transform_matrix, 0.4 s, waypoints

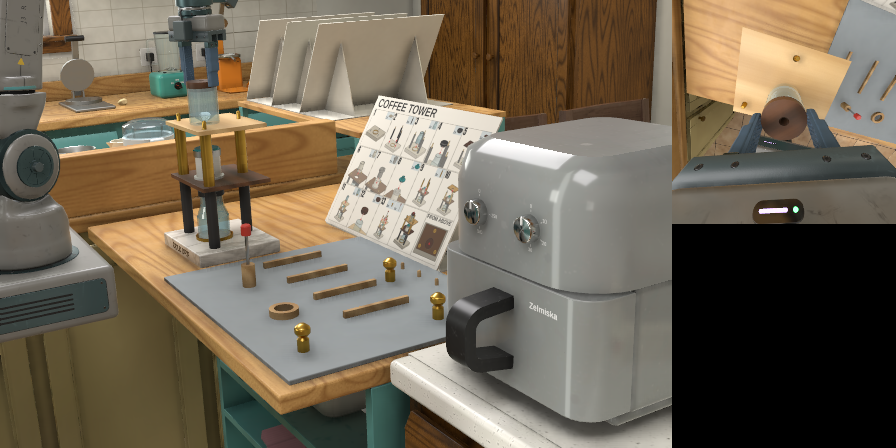R 445 152 1234, 0 0 -100, 37 -93 0, 57. Base. Camera -154 -1482 1422, 46 85 -27, 87 -48 -5
matrix: 0.929 0.371 0.003 0.445 0.371 -0.929 0.001 0.152 0.003 0.001 -1.000 1.234; gripper: 0.057
base: 0.000 0.000 0.000

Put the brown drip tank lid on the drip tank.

matrix: 0.929 0.370 0.003 0.445 0.370 -0.929 0.002 0.152 0.003 -0.001 -1.000 1.233; gripper: 0.070
